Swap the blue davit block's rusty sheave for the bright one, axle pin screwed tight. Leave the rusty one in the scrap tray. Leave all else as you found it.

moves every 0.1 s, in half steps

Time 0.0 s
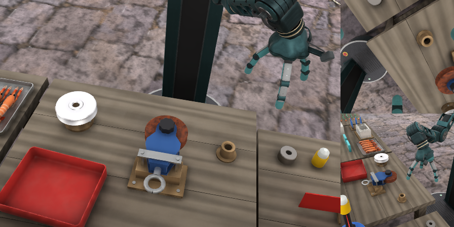C547 R580647415503600493407500464148t500416653i573542653m427542653e548613473

hold
R502500516498504498500t500506500i495497500m505497500
R506498542496510494500t500512500i490494500m510494500
R510500572492518488500t500511500i490494500m510494500
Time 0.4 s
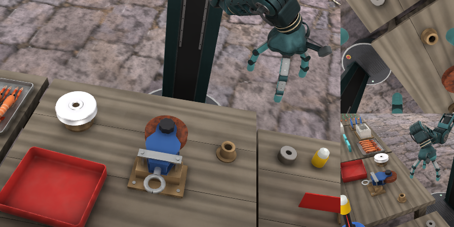C547 R581647421505599490405502469134t500425653i565538653m435538653e547618477

R512500594486528482500t500509500i491495500m509495500
R512498604484536476500t500506500i491495500m509495500
R512498604486538472500t500505500i491495500m509495500
R512500600488538470500t500505500i491495500m509495500
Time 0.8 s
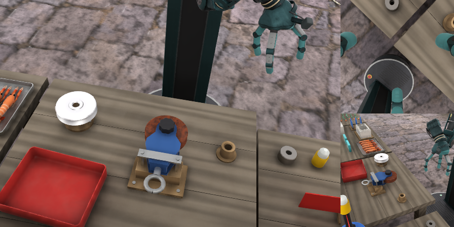C547 R584646443519595476402518494112t500433653i555532653m445532653e543635501

R512500598488538470500t500507500i491495500m509495500
R514500600488536468500t500508500i490495500m509495500
R514500604490532468500t500508500i490494500m510494500
R512498594494526474500t500508500i490494500m510494500
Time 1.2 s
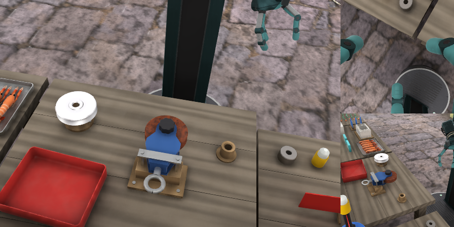C547 R587646465532587462410541517089t500442653i544525653m456525653e534643534

R508498568496516484500t500508500i490494500m510494500
R504500538498508492500t500508500i496497500m504497500
R502502512500502496500t500508500i495497500m505497500
Rt500511500
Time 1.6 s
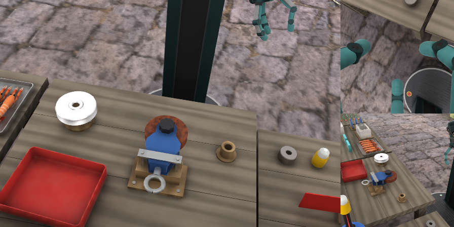C547 R588646472535584459414547521071t500452653i536521653m464521653e527642548

Rt500504499i493496498m507496498
Rt500515496i479488493m521488493
Rt500504500i500500499m500500499
Rt500510498i493496498m507496498 B502500497
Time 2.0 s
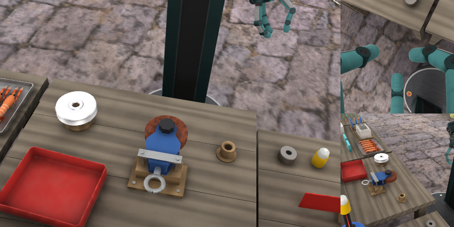C547 R588646472535584459414547521048t500463651i526515650m474515650e527642548

Rt500497502i511506503m490506503 B508500487
Rt500497501m493504502 B517500473
B526499460
B534498448
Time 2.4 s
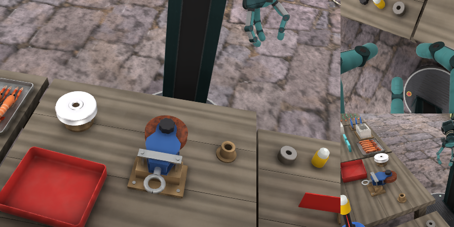C547 R579646459531584455416546529061t500461652i533519652m467519652e525642542

R495502492 B540498440
B545497434
B547497429
B548497427
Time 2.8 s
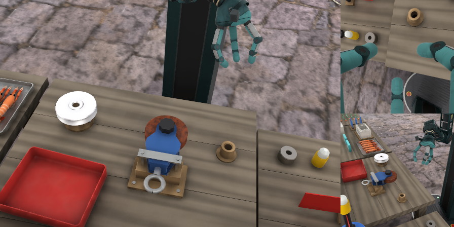C547 R552646433521584450424546546062t500461652i534520652m466519652e518643525

B547497429
B545497431
B541497438
B535498447
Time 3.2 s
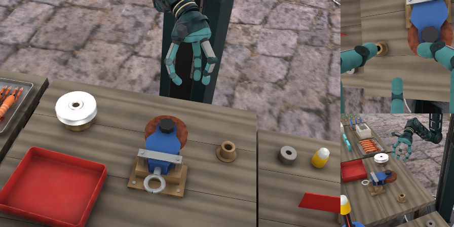C547 R522646413511584447435546561062t500461652i534520652m466519652e507643511

B528498459
B520499472
R505498504 B511499485
hold
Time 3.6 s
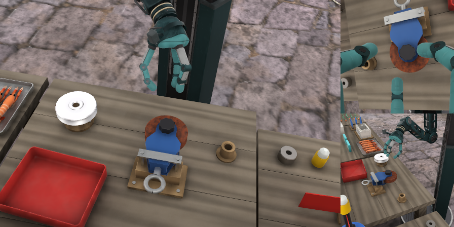C547 R509646407507584446440547565062t500461652i534520652m466519652e501643504

hold
hold
hold
R499500498
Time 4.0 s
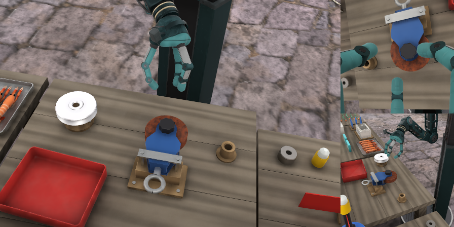C547 R510646408507584446440547565062t500461652i534520652m466519652e501643505

hold
hold
hold
R501522497510502501500t500501500i499500500m501500500 B500500500
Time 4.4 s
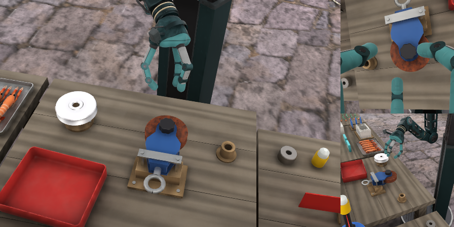C547 R510646408507584447440546566062t500461652i534520652m466519652e501643505

R500546493522506500500
R500558486535510498500
R500562478543512500500
R501564476547514502500
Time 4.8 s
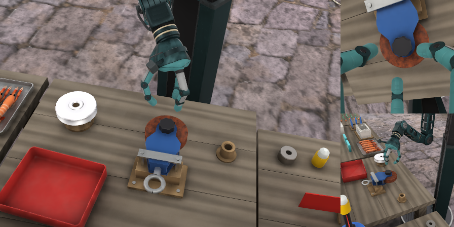C547 R510660405504596472446525580060t500462652i533519652m467519652e500643494

R500564478547514502500
R501564483541512504500
R499564488531510503500
R499554496516506502500
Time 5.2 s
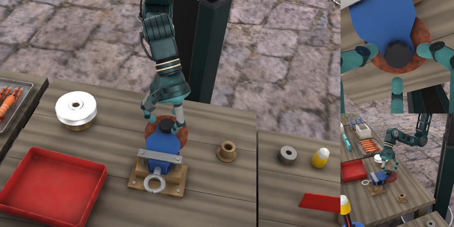C547 R510674402500600500453500588060t500462652i533519652m467519652e500643479

R500538500
R499518503
R498506501
R499500498500500500500
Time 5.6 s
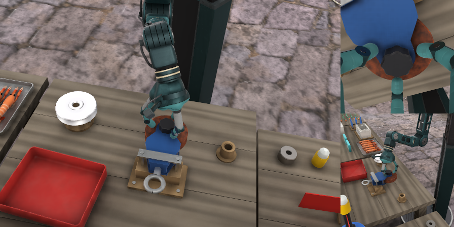C547 R510678402500600500453500588060t500462652i533519652m467519652e500643480

hold
hold
Rt500503500i498499500m502499500
R501500502t500508500i493496500m507496500
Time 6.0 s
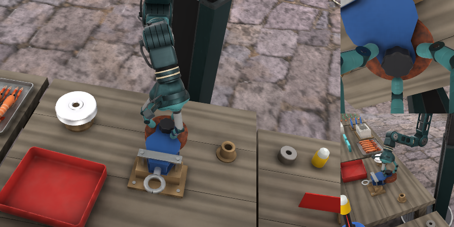C547 R510678402500600500453500588058t500464652i533519652m468519652e500643480

Rt500512500i490494500m510494500
Rt500512500i490494500m510494500
Ri490494500m510494500
Rt500503499i497498499m503498499
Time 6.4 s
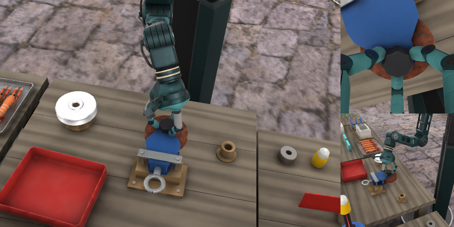C547 R510678402500600500453500588038t500473653i524514653m476514653e500643480

Rt500515493i482490491m518490491
Rt500527485i468482478m531482478
R500500500500494500500t500533480i462478471m537478471
R500498500500472500500t500532481i463479472m536479472
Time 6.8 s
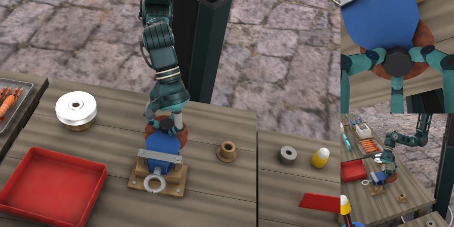C547 R510678402500600500449500586035t500475652i523513652m478513651e500643480

R498498501500450500500t500531482m536479473
R498498501500438500500
R498498501500434500500
R498498501500434500500
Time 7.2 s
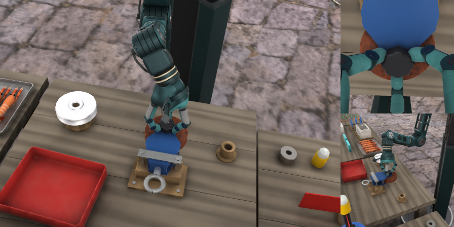C547 R510678402500600500416500555035t500475652i523513652m478513651e499642475

R500498500500438500500
R499498498502462499500
hold
R500498500500498500500
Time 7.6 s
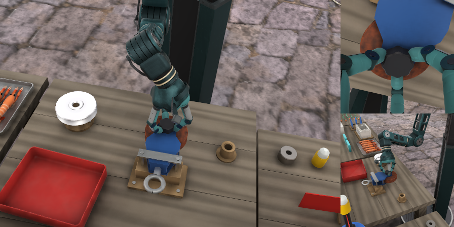C547 R510678402500600500406500534035t500475652i523513651m478513651e498641471

hold
R500498500500498500500t500524488i471483482m529483482
R500498500500488500500t500508497i489494496m511494496
R499498503500480500500t500499500i500500501m500500501
R497498517t500499500i501500500m499500500
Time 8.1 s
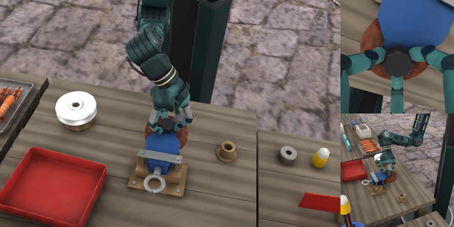C547 R510678402500600500403500526037t500473652i524514652m477513652e498641470

R497500531500500500500t500499499i501501499m499501499
R516502538503506501500t500499499m498501499
R534502530503506501500t500496499i501500498m494503500
R544500502502506499500t500493501i498499499m493504501
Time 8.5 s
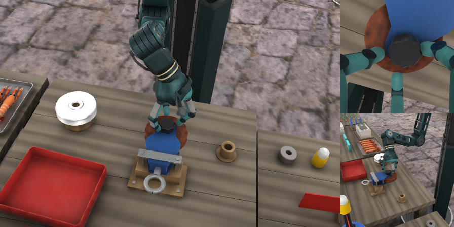C547 R512677407499600500404499528052t500471651i539522654m475514651e499642475

R543502471501506497500t500494501i491495498
R528502452502504499500t500496501i485492498m496502501
R504502449502504499500i484491497
R476500453500506500500i492495498
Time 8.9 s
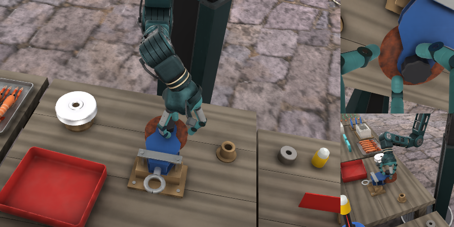C547 R518678399500600500405500532054t500464652i530518652m470518653e500640467

R454498468500506500500i500500501
R438498483498506501500i503502501m503498499
R435500496496506501500m512493498
R446502512497504499500m516491497
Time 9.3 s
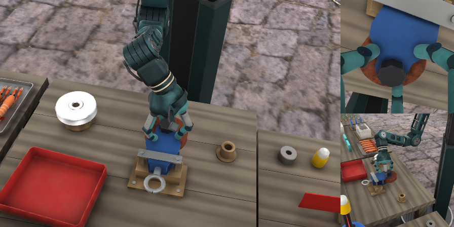C547 R507677396500600500407500537061t500464653i530518652m461522654e497639465

R466502535500504500500m513492497
R490500553500506500500m503498499
R508498559499506503500m498501501
R528502563504504502500
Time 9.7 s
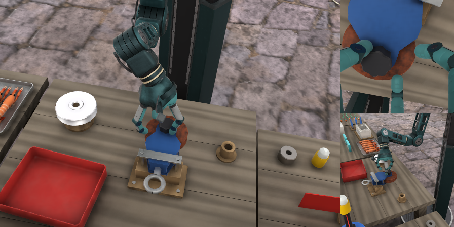C547 R504677403500600498409501541062t500451654i531518652m471517651e497642474

R537502555503504501500t500515498
R544502526503504501500t500516497
R550500496502504499500t500508498
R547500469500504500500t500499500
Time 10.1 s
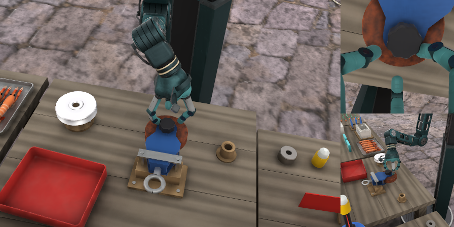C547 R512677410499600500411499545055t500467651i534520653m469518652e499643479

R542500451499504498500
R530502444501504497500i489493499
R508502447502504499500i485491498
R480500456500504500500i487492498
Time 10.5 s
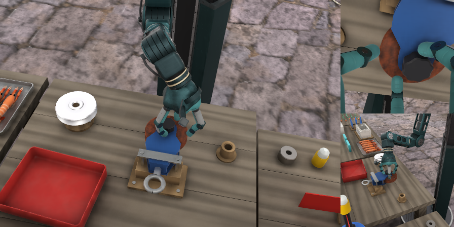C547 R517677399500600500413499549056t500464652i533519653m469518652e500641470

R454498468499504498500i497498499
R443498487499506498500i502501501
R432500499497506502500
R442502514497504502500m514492498
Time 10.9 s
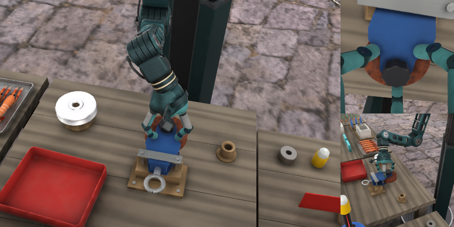C547 R508677397500600500415500553063t500464652i530517652m458524654e498640467

R459502532498504501500m515491497
R487500549500504500500m507496499
R511498555500504500500m501500500
R532500558503504501500m497502501
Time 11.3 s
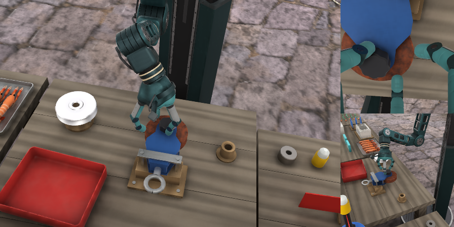C547 R503677403500600498417501556060t500453654i531518653m471516652e497642476

R544502555504504499500t500512499
R546502532503504501500t500516498
R549500501501504502500t500513498
R546500472500504500500t500502500
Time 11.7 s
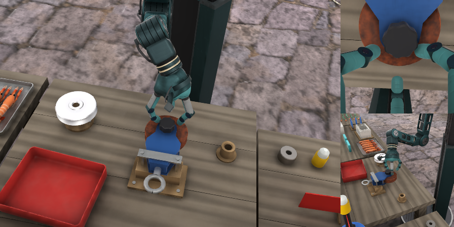C547 R513677410500600500420500559054t500467652i532518653m469518652e500643481

R535502452502506499500t500498500
R525502440501504497500t500496501i492495499
R510502440501502497500i485491498
R485502452499502498500i485491497
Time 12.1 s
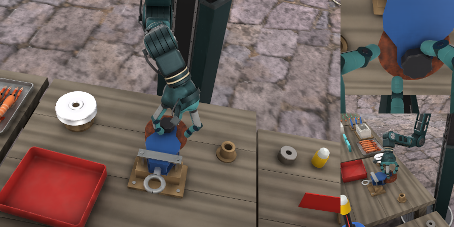C547 R517677399500600501422499563058t500464653i535520653m469518652e501641472

R459498467499504498500i493496498
R445496489499506498500i501500500
R434498506498506501500m504498499
R441500520497504502500m512493498
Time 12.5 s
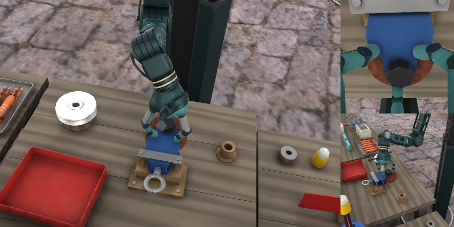C547 R508677397501600501425500566064t500464653i530517652m456525654e498641470

R456502532498504501500m516491498
R482502545501506502500m513493497
R508500555501506502500m503498500
R530498552501504502500m498501500
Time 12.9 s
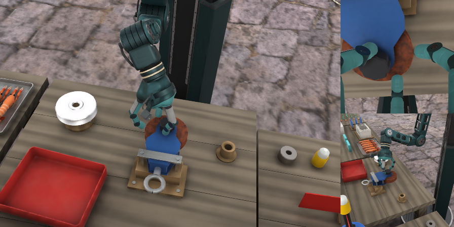C547 R502676403500600498429501570057t500457654i531518652m472516651e498642478

R549502551504502499500t500508498m496502501
R552502535503504501500t500516497
R550502507500504500500t500516497
R544500476500504500500t500507498
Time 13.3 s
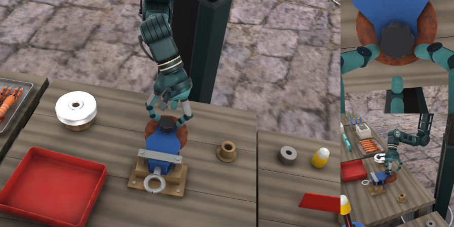C547 R514676410500600499431500573054t500466652i531518652m469518652e500643484

R534500453502506499500t500499500
R521498438499504498500t500496501
R507502435499502498500i488493499
R487502448501504497500i484491498
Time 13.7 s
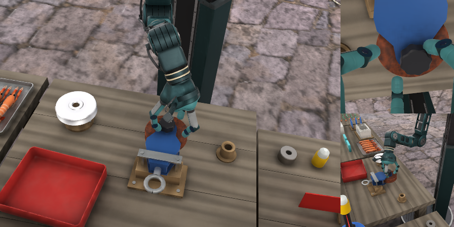C547 R516676399499600500435500576061t500464652i538522653m469518652e501642474

R463500467499504498500i487493498
R445498489497504499500i497498499
R441498508498506501500i502501500
R440500525499506503500m509495499
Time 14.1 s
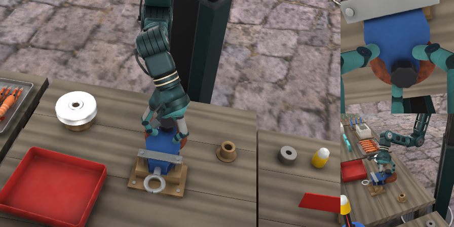C547 R509676396500600500438500579063t500464652i529517652m456525654e499641472

R453500534498504501500m515491498
R478502543500504500500m515492498
R506502552501504502500m506497499
R531500549501506502500m499500500
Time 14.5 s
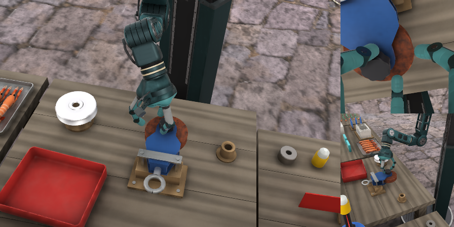C547 R502676404500600499442501581055t500460653i531518652m472516652e499643481

R549500544502504499500
R558502533504502499500t500512499
R554502512503504501500t500517498
R545500482500504500500t500513498
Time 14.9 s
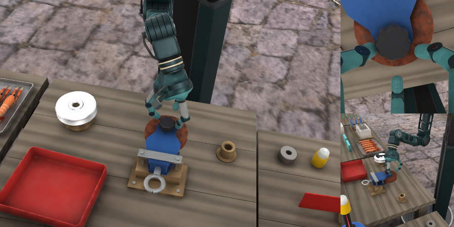C547 R514676409500600500445500584055t500464653i531518652m470518652e500643485

R533500456500504500500t500502499m499501500
R514500442502506499500t500497500
R502500431499504498500t500496501
R485502442499502498500i485491499
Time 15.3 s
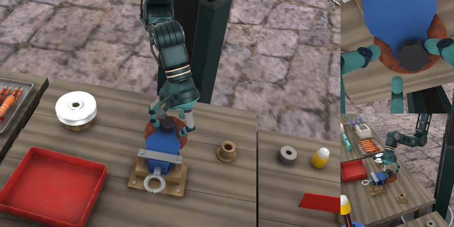C547 R516676400499600500450499586063t500465652i541524653m469518652e502642475

R468502463499504498500i485491498
R458498499499506498500i494496499
R462498530i501500500
R479500540498502501500m502499500
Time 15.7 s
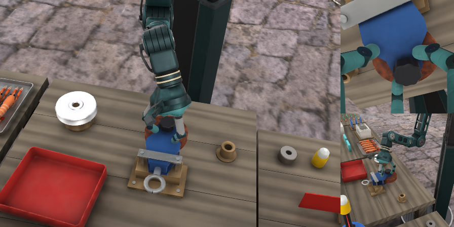C547 R510676398501600500452500588057t500464653i528516652m464521653e500642475

R502500535m506497500
R511500519m504498500
Rm501499500
hold
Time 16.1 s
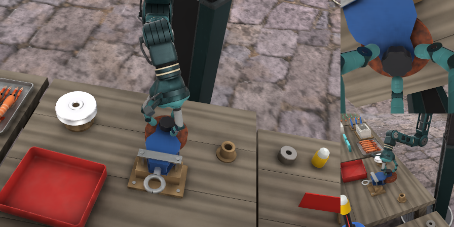C547 R510676402500600499453501588055t500464653i531518652m469518653e500643480

hold
R508502516
R519504525
R535502513
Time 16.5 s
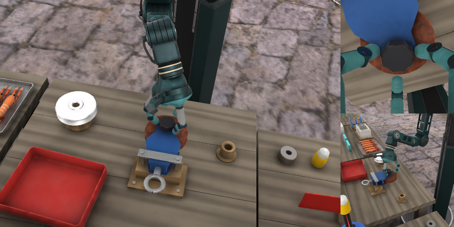C547 R512676405500600499453501588055t500464653i531518652m469518653e500643482

R543500488
R527500465
R506500448i490494499
R486502447i484491498
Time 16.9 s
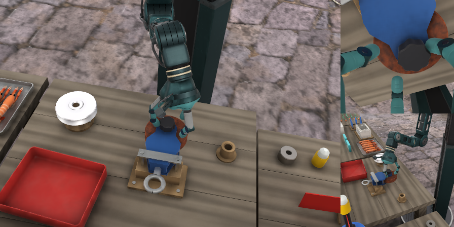C547 R516676400499600500453500588065t500464653i543525654m469518653e502642477

R469502458i483490498
R453500481
R446498502500500500500i499500500
R445500525i503502500
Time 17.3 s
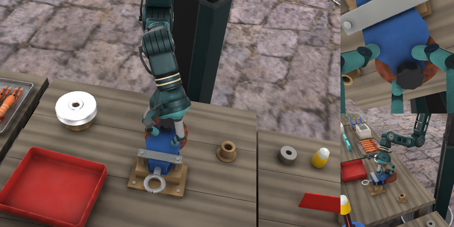C547 R510676395501600500453500588061t500464653i527516652m458524654e500641473

R446500538m512493498
R464502543m516491498
R491502547500500500500m514492497
R519500547m503498500
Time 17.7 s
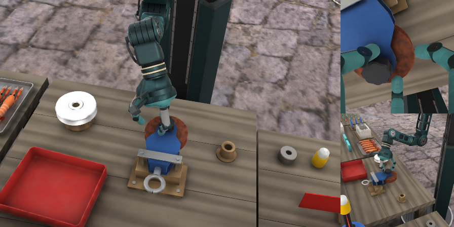C547 R502676404501600500453501588054t500464653i531518652m471517652e499643481

R539498541m498501501
R557502534m496502501
R553504522t500515497
R533502492t500516497
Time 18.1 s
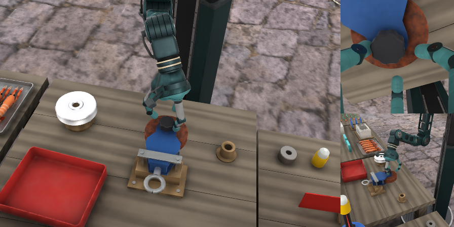C547 R512676409500600500453500588058t500459653i531518652m469518653e500643486

R513500462t500511498
R489500459t500501500
R476502471t500497501
R482502488t500495501
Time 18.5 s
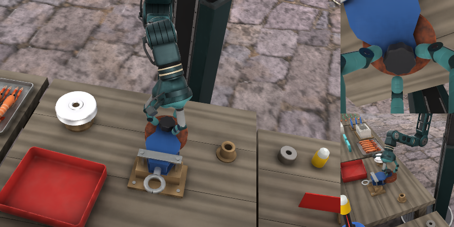C547 R511676402500600500453500588054t500467652i531518652m469518653e500643480

hold
R498498504
hold
Rt500502500i498499500m503498500
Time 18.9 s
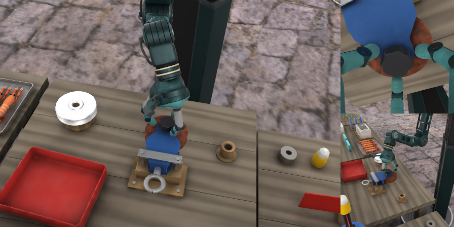C547 R510676403500600500453500588056t500464652i531518652m469518653e500643479

Rt500508500i494496500m507496500
Rt500512500i490494500m511494500
R501500502t500512500i490495500m510494500
Rt500505500i495497500m505497500
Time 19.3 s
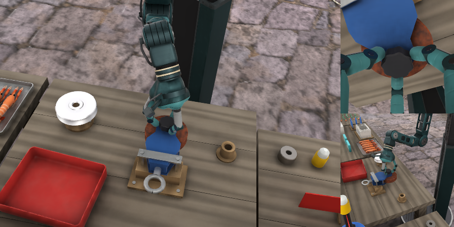C547 R510676402500600500453500588039t500473653i524514652m476514653e500643479

Rt500506497i494496497m508495496
Rt500519491i478487488m524486486
Rt500531483i465480475m537479473
Rt500533481i462478472m540477470
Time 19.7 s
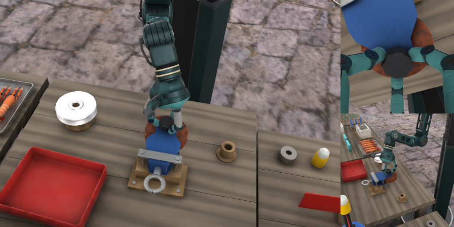C547 R510676402500600500453500588036t500474652i523513652m477513652e500643479

R500494500
R500490500500498500500
R500490500500488500500
R500492500500474500500t500527486i468482479m534480477
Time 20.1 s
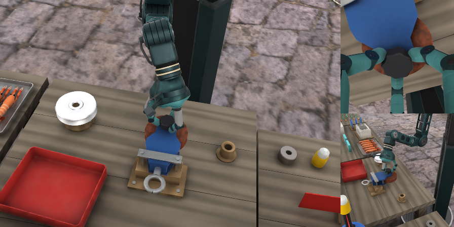C547 R510675402500600500450500586035t500475652i522513651m477513652e500642479

R500496500500442500500t500523489i473484484m530483482
R498498501500414500500
R500500500500402500500t500525488i471483482m531482480
R500500500500406500500t500528486i467481479m535480476
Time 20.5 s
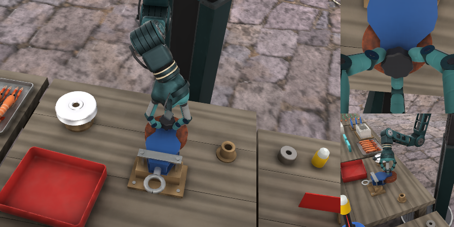C547 R510675402500600500411500545035t500474652i522513651m477513652e499641472

R499498498500442500500t500531483i464479475m538478472
Rt500532482i463479473m539477470
R500498500502498499500t500530484i465480476m537478473
Rt500524489i472484483m531482481
